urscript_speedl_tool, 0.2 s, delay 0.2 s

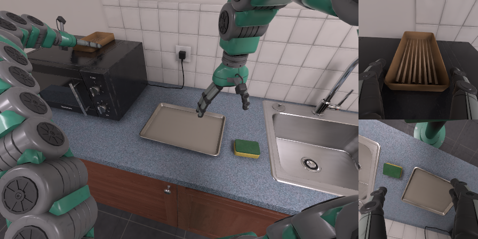R 136 336 409, 0 100 0, -99 0 -16, 126, tips 0 -75 146, 12 74 147, -12 74 147. L -446 293 833, 25 47 85, 96 0 -28, 126, tips 0 75 146, 12 -74 147, -12 -74 147. Camera 587, 0 68 73, 100 0 0

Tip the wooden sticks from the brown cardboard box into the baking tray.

speedl(in_tool([0.000, 0.000, 0.000, 0.00, 0.00, 0.00]), a=5) # right
rq_move(0) # right
set_thumb([0.000, 0.000, 0.000]) # right
set_index([0.000, 0.000, 0.000]) # right
set_middle([0.000, 0.000, 0.000]) # right
speedl(in_tool([0.000, 0.000, 0.000, 0.00, 0.00, 0.00]), a=5) # left
rq_move(26) # left
set_thumb([0.000, -0.014, 0.000]) # left
set_index([0.000, 0.020, 0.000]) # left
set_middle([0.000, 0.020, 0.000]) # left
